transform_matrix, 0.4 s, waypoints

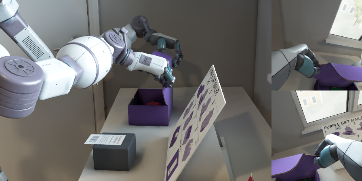R 719 130 195, 27 66 -70, 93 -37 1, 0, tips 21 49 153, 30 66 154, 6 70 154. L 733 441 197, 15 -69 -71, -98 -20 -1, 0, tips 22 -49 152, 30 -66 154, 6 -70 154. Base. Camera 809 -1230 543, -14 95 -27, 99 13 -4
right matrix: 0.257 0.929 0.268 0.719 0.655 -0.371 0.658 0.130 0.710 0.007 -0.704 0.195; gripper: 0.000; thumb: 0.021 0.049 0.153; index: 0.030 0.066 0.154; middle: 0.006 0.070 0.154
left matrix: 0.132 -0.980 0.150 0.733 -0.693 -0.200 -0.692 0.441 0.708 -0.012 -0.706 0.197; gripper: 0.000; thumb: 0.022 -0.049 0.152; index: 0.030 -0.066 0.154; middle: 0.006 -0.070 0.154
base: 0.000 0.000 0.000

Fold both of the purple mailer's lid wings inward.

right matrix: 0.393 0.822 0.413 0.710 0.584 -0.570 0.578 0.133 0.710 0.014 -0.704 0.195; thumb: 0.022 0.061 0.149; index: 0.030 0.060 0.152; middle: 0.006 0.065 0.152
left matrix: 0.309 -0.891 0.333 0.724 -0.629 -0.454 -0.631 0.440 0.714 -0.015 -0.700 0.197; thumb: 0.023 -0.061 0.148; index: 0.030 -0.058 0.151; middle: 0.006 -0.067 0.153
